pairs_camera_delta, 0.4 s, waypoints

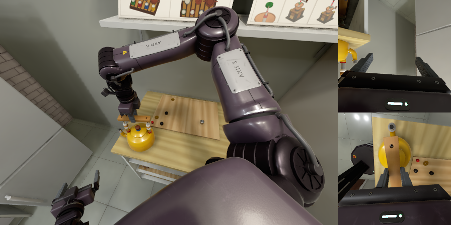R -172 25 554, 0 67 74, 6 -74 67, 28. L -381 294 491, -43 -26 87, -89 26 -36, 110. Base. Head -35 48. Camera 648, 0 -67 -74

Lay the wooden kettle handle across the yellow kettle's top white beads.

R: position x=+0 y=+6 z=+6 rotation rx=+0.5 ry=-0.1 rz=-0.4 grip=-26 | L: position x=+0 y=+0 z=+0 | base forward=+0 left=+0 turn_left=+0.0 | head pan=+0.1 tilt=+0.0
